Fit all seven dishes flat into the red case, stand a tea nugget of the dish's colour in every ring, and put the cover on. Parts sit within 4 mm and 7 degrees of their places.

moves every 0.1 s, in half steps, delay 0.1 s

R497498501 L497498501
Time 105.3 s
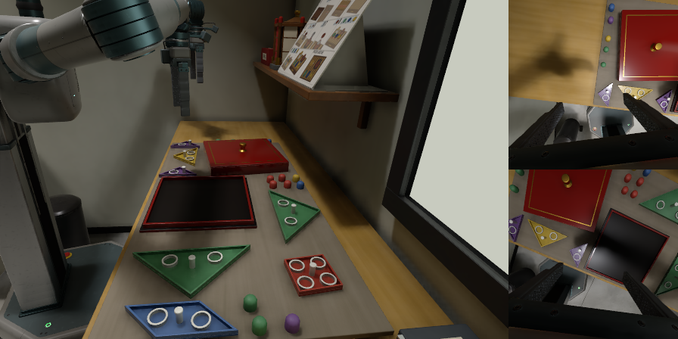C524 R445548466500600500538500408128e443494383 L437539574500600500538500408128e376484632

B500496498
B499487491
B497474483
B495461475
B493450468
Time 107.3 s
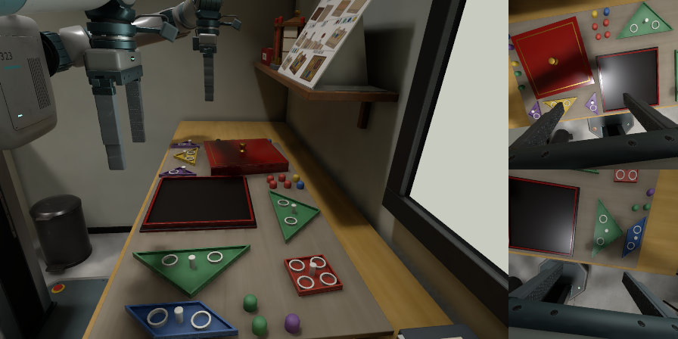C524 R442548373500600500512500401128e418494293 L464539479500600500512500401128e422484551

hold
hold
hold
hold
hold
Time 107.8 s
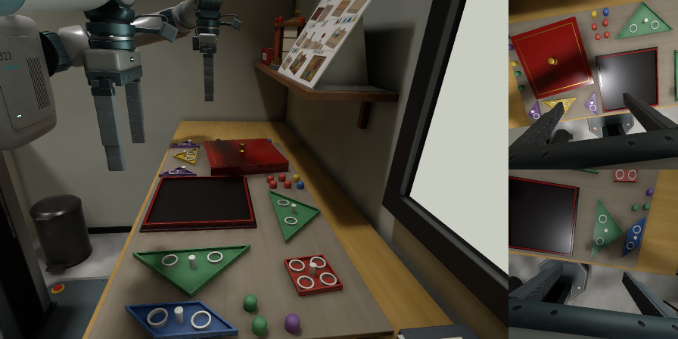C524 R443548373500600500512500401128e418494293 L464539478500600500512500401128e422484551

R503498499 L491498514
R509500499500500500460 L483498532
R518510496500500500460 L466500564
R529524495500500500460 L451504595
R539548492500500500460 L434522626
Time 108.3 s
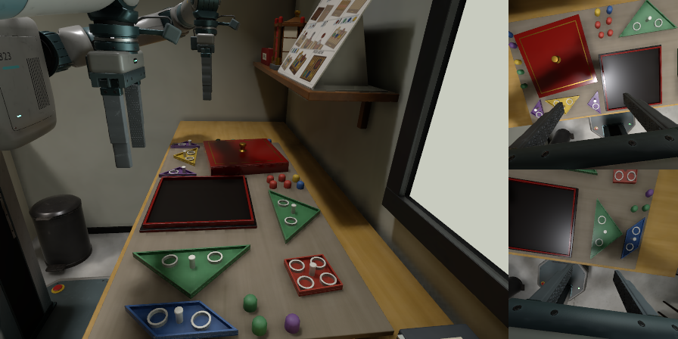C524 R445549372500600500512500401073e418494293 L462539484500600500512500401128e419485555

R548570489500500500460 L424542650e395544623
R553586488498500499480 L418568662e376556629
R555596487499500497500 L414584667e364564623
R555600487 L412594667e352570615
R556600485 L413596665e346568600
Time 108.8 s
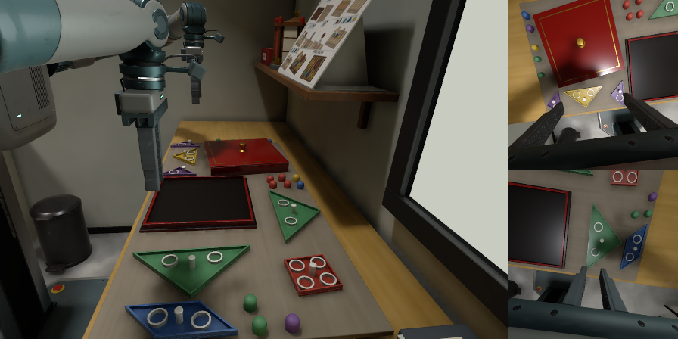C524 R455564370499600500512500401028e420501293 L447550513501600499512499401128e398493578

R554600483 L417596651
R554600483 L427594636
R552600484 L441580605
R547598486e516536514 L460560573
R535582489e511530510 L476534540
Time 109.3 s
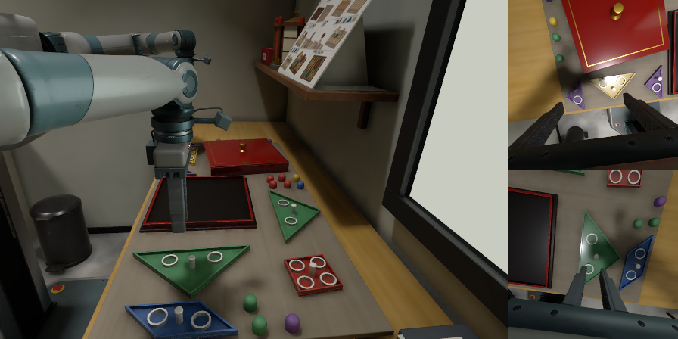C524 R466584367500600500512500401028e422511294 L432568541500600499512499401128e369506595

R524562491 L487516519
R512536496
hold
hold
hold
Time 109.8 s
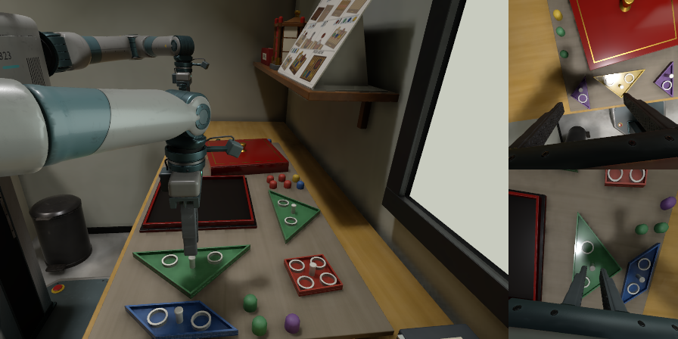C524 R470594366500600500512500401028e423515295 L430572544500600500512500401128e363508597

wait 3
R496496499 L499496497
hold
hold
L496496499
hold
hold
L498498499
R498500499
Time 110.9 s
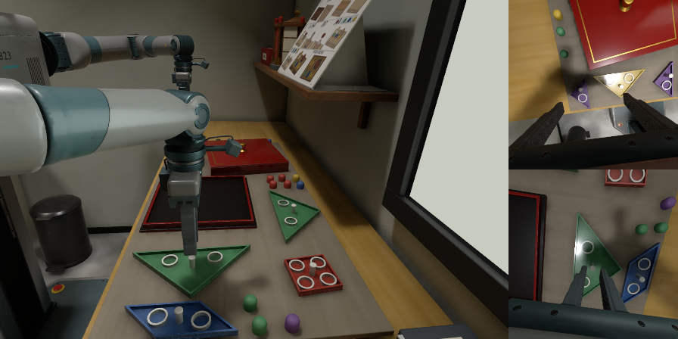C524 R470594366500600500512500401028e423515295 L430571544500600500512500401128e363508596

R498510499
R497524501
R497538501
R499546502
R499544502
R498536499
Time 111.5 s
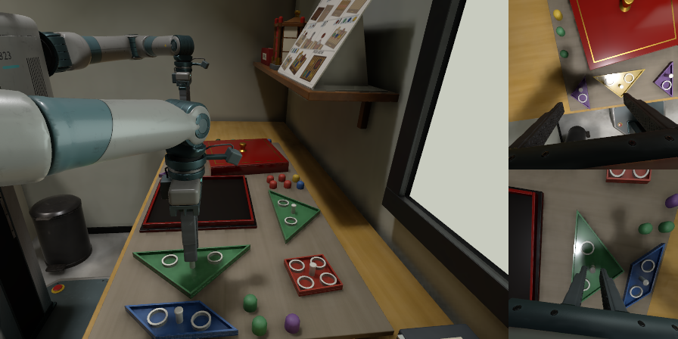C524 R470599366500600500512500401028e424517296 L430571544500600500512500401128e363508596

R498524499
R498514499
R498508499
hold
hold
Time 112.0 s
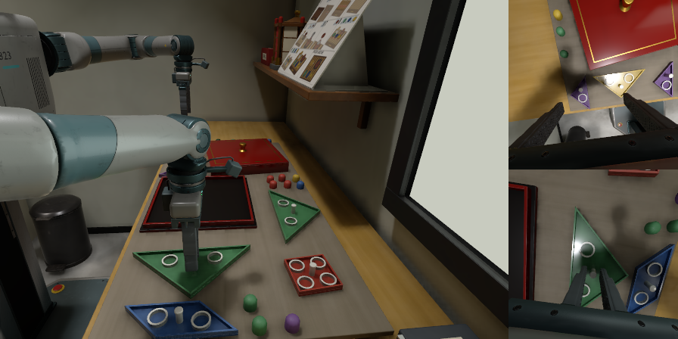C524 R470604366500600500512500401028e424520296 L430571544500600500512500401128e363508596

R498498499500500500481
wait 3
R498498499500500500495
hold
hold
R499484504
R498466512
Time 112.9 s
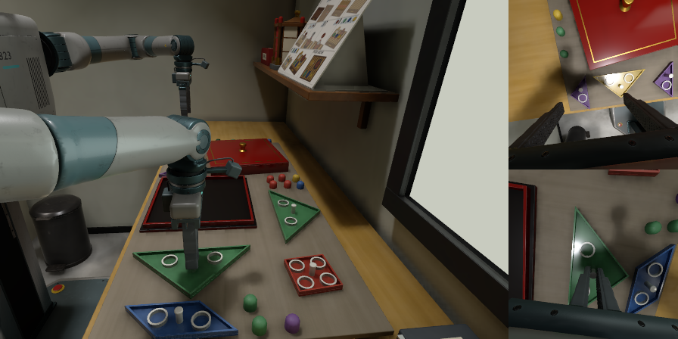C524 R470604366500600500512500401013e424520296 L430571544500600500512500401128e363508596

R497440535
R492424563
R488422599e557466557
R486432630e577466585
R484454653500502500500
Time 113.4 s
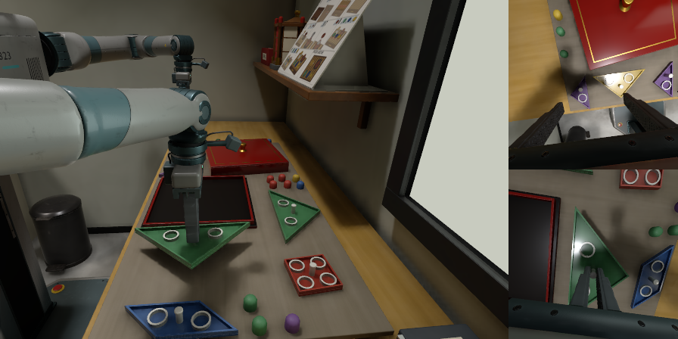C524 R469593377500600500512500401013e428516301 L430571544500600500512500401128e363508596

R483474663
R482488667
R481496669502502501500
R481498669
R480498671e563502652
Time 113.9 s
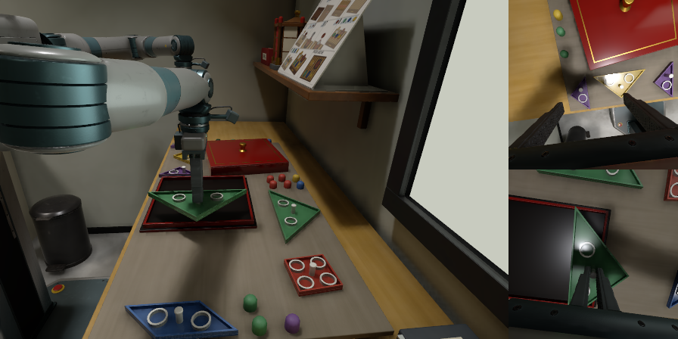C524 R466589409500600499510499401013e445514324 L430571544500600500512500401128e363508596

R481498669503502499500
R480504666
R481522656501502498500
R482538640
R487544607
